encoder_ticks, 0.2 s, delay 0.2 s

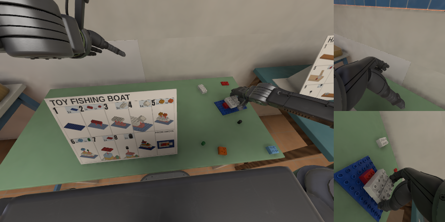R joints 75 84 -97 113 37 -46 33, 485 -436 49, 9 -39 -92, 98 22 0, 58, tips 13 6 105, 20 77 107, 6 76 105, -8 35 47, -18 35 42. L joints 145 48 -118 135 68 -73 154, 477 125 363, 53 -51 -67, -69 -73 1, 81, tips 13 10 103, 18 -89 104, 3 -89 105, -11 -90 102, -24 -88 86. Torso joints 616. Base. Camera 122 -7 536, 56 -5 -83, -10 -100 0
2902,3007,944,3330,2475,1527,2424,58,13,6,105,20,77,107,6,76,105,-8,35,47,-18,35,42,3700,2598,709,3586,2816,1223,3799,81,13,10,103,18,-89,104,3,-89,105,-11,-90,102,-24,-88,86,616,0,0,2048

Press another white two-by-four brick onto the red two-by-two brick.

2898,3006,943,3328,2469,1529,2429,43,14,37,99,19,68,108,5,54,101,-8,35,48,-18,35,42,3700,2598,709,3585,2816,1223,3798,81,13,10,103,18,-89,104,3,-89,105,-11,-90,102,-24,-88,86,616,0,0,2048
